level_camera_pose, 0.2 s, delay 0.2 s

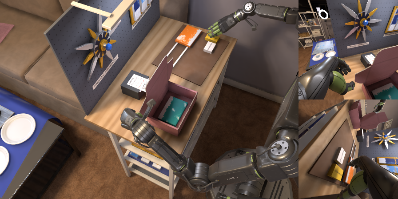R 329 1143 1203, -42 77 47, -73 2 -68, 95, tips 15 -10 124, 21 96 127, 4 104 126, -13 104 121, -28 101 104. L -112 1002 573, 24 84 49, 89 2 -46, 30, tips 15 -24 125, 21 -70 125, 4 -69 125, -12 -70 122, -27 -72 109. Base. Camera 1222, -5 84 54, 100 6 0
R582786551458577547427502432095t500500500i500500500m500500500r500500500l500500500 L472751393524584549589502454030t500500500i500500500m500500500r500500500l500500500 B500500500

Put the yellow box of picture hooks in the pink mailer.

R581787550477577559408502462084t500509502i500504499m500496500r500497500 Lt500499500
